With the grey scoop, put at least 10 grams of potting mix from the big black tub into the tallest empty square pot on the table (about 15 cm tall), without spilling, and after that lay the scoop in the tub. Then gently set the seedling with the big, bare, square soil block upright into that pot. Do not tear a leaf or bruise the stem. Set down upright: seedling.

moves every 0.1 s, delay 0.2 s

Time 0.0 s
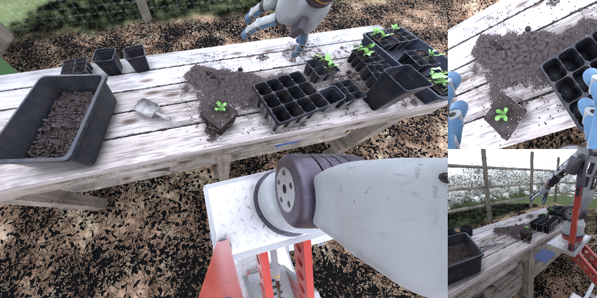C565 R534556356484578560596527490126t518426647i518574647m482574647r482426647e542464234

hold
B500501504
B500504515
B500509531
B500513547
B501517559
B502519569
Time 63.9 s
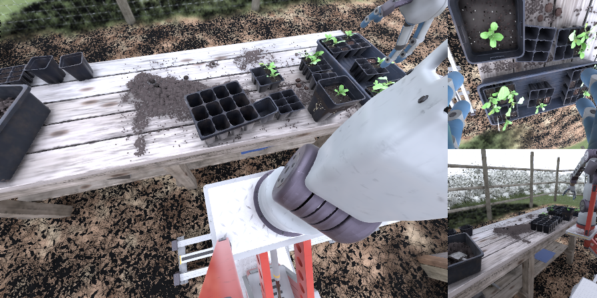C565 R617564367522593531476475594126t519429646i518571647m482571647r482429647e555463279

hold
hold
hold
hold
hold
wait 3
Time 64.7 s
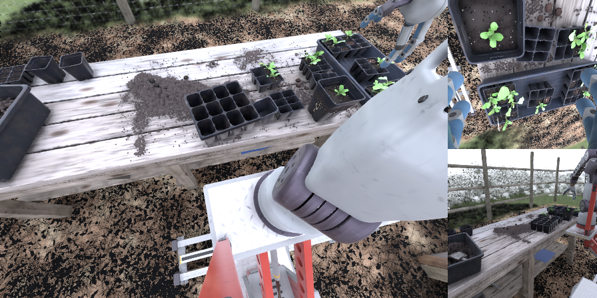C565 R617565367522593531476475594126t519429646i518571647m482571647r482429647e555463279

hold
hold
hold
hold
hold
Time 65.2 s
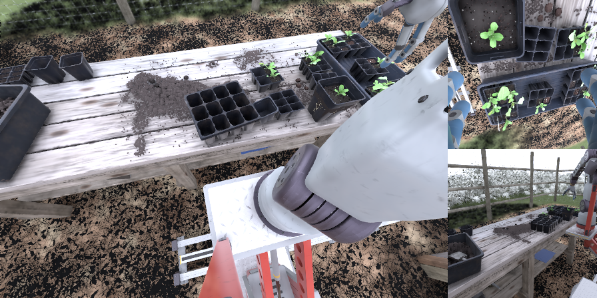C565 R617565367522593531476475594126t519429646i518571647m482571647r482429647e555463279

done
